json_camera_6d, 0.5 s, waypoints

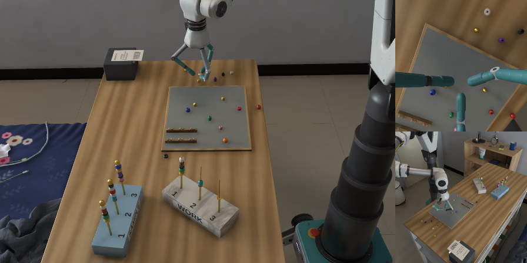R 6 -178 1490, 4 75 66, 99 4 -11, 24, tips 0 -19 168, 16 9 167, -16 9 168. Base. Camera 1729, -4 -75 -66
{"arm": {"position": [0.006, -0.178, 1.490], "rotation": [0.103, -0.660, 0.744, 0.994, 0.036, -0.105], "gripper": 0.024, "thumb": [0.000, -0.019, 0.168], "index": [0.016, 0.009, 0.167], "middle": [-0.016, 0.009, 0.168]}, "base": [0.000, 0.000, 0.000]}

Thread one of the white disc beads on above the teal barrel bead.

{"arm": {"position": [0.008, -0.217, 1.638], "rotation": [0.080, -0.665, 0.742, 0.996, 0.024, -0.086], "gripper": 0.024, "thumb": [0.000, -0.019, 0.168], "index": [0.015, 0.009, 0.167], "middle": [-0.016, 0.009, 0.168]}, "base": [0.000, 0.000, 0.000]}
